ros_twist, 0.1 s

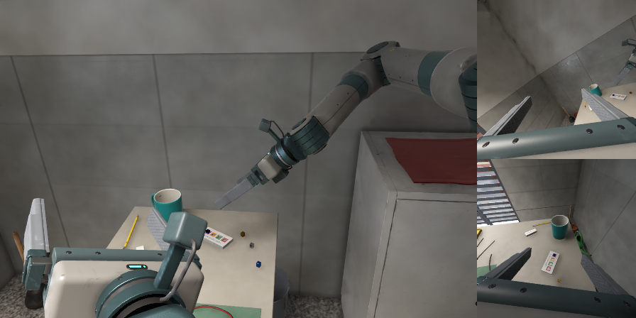R 549 -438 143, 73 -10 -67, -25 -96 -13, 128. L 635 22 385, 60 -80 -7, -75 -52 -42, 128. Camera 411 365 641, 13 -89 -44, -99 -13 -3

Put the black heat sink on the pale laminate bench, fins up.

right_twist: {linear: {x: 0.080, y: 0.033, z: -0.098}, angular: {x: -0.04, y: 0.52, z: -0.48}}
right_gripper: {position: 0.128}
left_twist: {linear: {x: 0.000, y: 0.000, z: 0.000}, angular: {x: 0.00, y: 0.00, z: 0.00}}
left_gripper: {position: 0.128}
